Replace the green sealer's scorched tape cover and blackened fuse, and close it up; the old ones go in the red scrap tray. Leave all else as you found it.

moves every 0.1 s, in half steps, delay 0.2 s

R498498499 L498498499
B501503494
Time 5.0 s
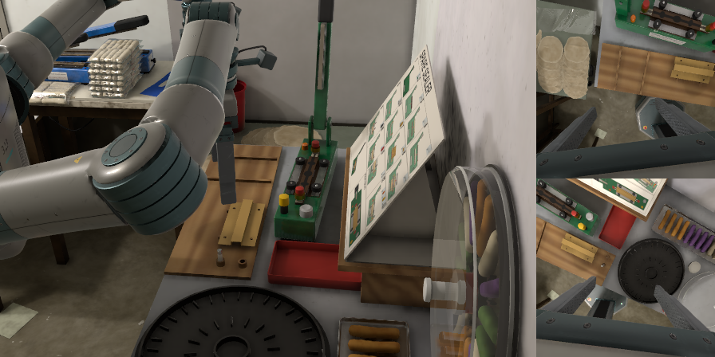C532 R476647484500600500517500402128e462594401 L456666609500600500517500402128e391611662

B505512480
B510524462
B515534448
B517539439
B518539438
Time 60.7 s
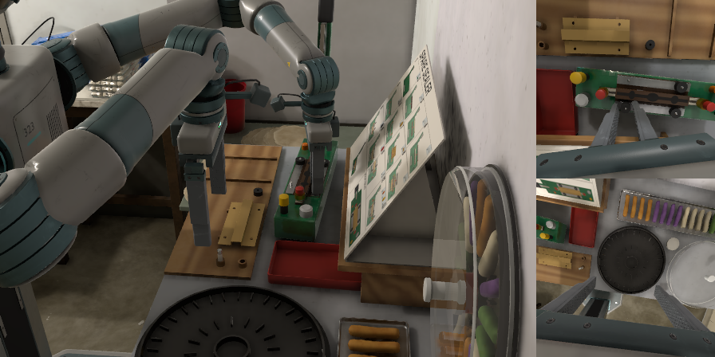C532 R472647457500600500489500401128e428598387 L520699556500600500517500599030e476613627

L498498500500642500500
L498498500500642500500e502518501
L498500500500642500500
L498498500500644500500
L498498500500644500500e502512500
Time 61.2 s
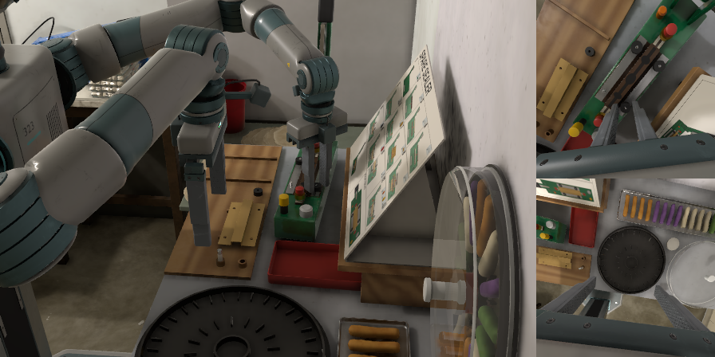C532 R472647457500600500489500401128e428598387 L520699556500600500593500537030e476617627

L499498502500644500500
L499498502500642500500
L498498500500642500500
L496500501500642500500e503512497
L498498500500644500500
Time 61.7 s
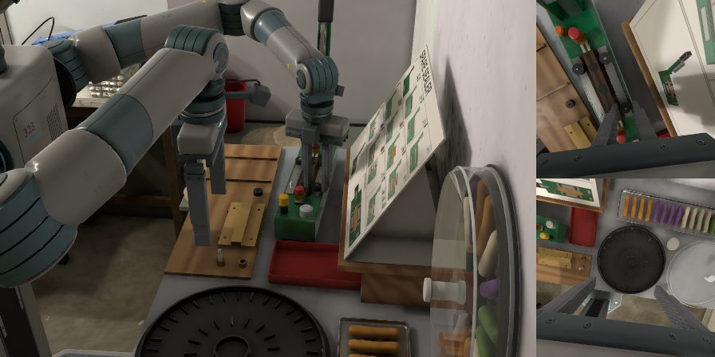C532 R472647457500600500489500401128e428598387 L520698556500600500579500439030e476619628

L498498500500644500500
L498498500502644500500
L498500500502642500500
L498498500502642500500e503508495
L498498500500636500500
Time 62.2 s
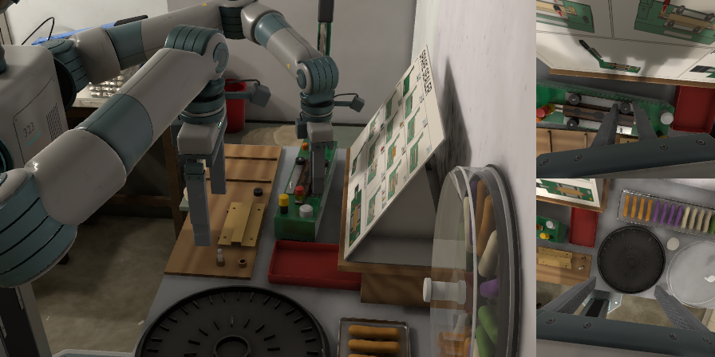C532 R472647457500600500489500401128e428598387 L520699556500600500489500401030e477622629

L498498500500598500500
L496498501500554500500
hold
L498498500
hold
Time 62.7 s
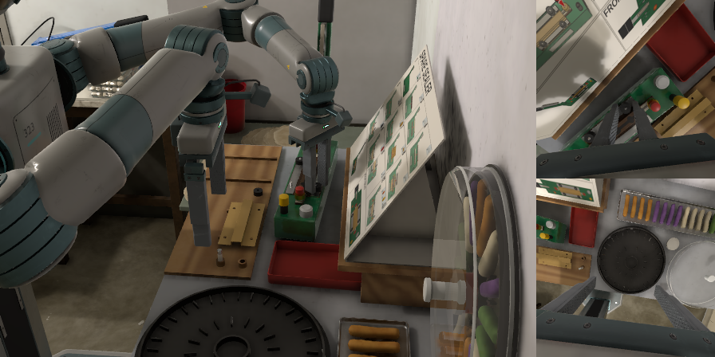C532 R472647457500600500489500401128e428598387 L520699556500600500426500433030e477623629

hold
L498498500500500500479
hold
hold
hold
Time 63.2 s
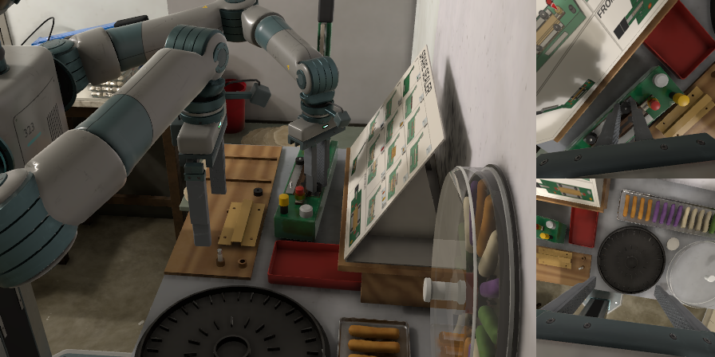C532 R472647457500600500489500401128e428598387 L520699556500600500425500434021e477623629

L498498500500476500500
L498498500500434500500
L498498500500394500500
L498498500500372500500e502492493
L498498500500364500500
L498498500500360500500
